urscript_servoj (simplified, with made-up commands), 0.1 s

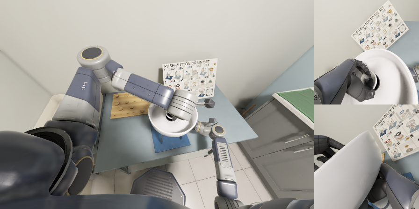R joints 57 10 -62 86 92 -74 -2, 403 6 138, -42 90 -14, 91 42 0, 13, tips 15 28 124, 15 67 125, 7 45 62, -10 43 56, -22 42 51. L joints 10 98 -92 112 64 -103 118, 402 10 234, 0 -1 -100, -95 -30 0, 53, tips 16 -13 124, 24 -81 126, 6 -81 125, -10 -40 66, -21 -39 59. Torso joints 626. Base. Head 13 52. Camera 107 17 661, 60 14 -79, 23 -97 0
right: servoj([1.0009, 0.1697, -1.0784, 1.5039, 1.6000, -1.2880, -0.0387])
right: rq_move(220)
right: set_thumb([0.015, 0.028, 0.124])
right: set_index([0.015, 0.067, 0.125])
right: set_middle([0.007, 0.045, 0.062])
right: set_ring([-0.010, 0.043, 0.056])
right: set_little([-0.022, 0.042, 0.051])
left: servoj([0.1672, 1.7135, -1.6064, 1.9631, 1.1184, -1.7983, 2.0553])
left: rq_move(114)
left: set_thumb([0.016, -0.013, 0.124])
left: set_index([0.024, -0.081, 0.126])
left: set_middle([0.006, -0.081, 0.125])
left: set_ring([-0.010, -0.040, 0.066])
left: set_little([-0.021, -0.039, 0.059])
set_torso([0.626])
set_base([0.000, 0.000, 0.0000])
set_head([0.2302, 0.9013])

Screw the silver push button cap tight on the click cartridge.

right: servoj([0.9995, 0.1700, -1.0791, 1.5038, 1.6002, -1.2857, -0.0386])
right: rq_move(254)
right: set_thumb([0.019, 0.063, 0.109])
right: set_index([0.021, 0.032, 0.109])
right: set_middle([0.007, 0.046, 0.062])
right: set_little([-0.022, 0.042, 0.052])
left: servoj([0.1658, 1.7139, -1.6089, 1.9610, 1.1203, -1.8029, 2.0521])
left: rq_move(161)
left: set_thumb([0.017, -0.039, 0.119])
left: set_index([0.023, -0.070, 0.124])
left: set_middle([0.006, -0.071, 0.122])
left: set_ring([-0.010, -0.040, 0.063])
left: set_little([-0.021, -0.039, 0.056])
